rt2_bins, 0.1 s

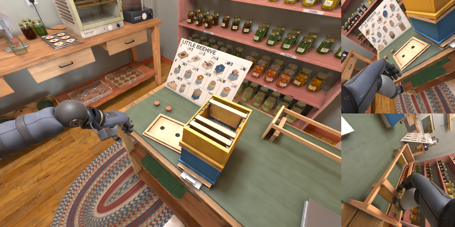R 294 -734 936, 25 -33 -91, 77 64 -2, 5, tips 16 32 124, 16 60 125, 7 45 63, -10 42 56, -22 42 51. L 500 128 935, 0 0 -100, -71 71 0, 24, tips 15 -27 124, 21 -66 125, 4 -66 125, -12 -67 122, -28 -68 109. Base. Camera 129 -9 1421, 69 -8 -72, -12 -99 0

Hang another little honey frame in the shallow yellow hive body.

0 128 128 136 129 128 128 255 128 128 128 128 128 128 128 128 128 128 128 128 128 128 128 128 128 128 128 128 128 193 128 128 128 128 128 128 128 128 128 128 128 128 128 128 128 128 128 128
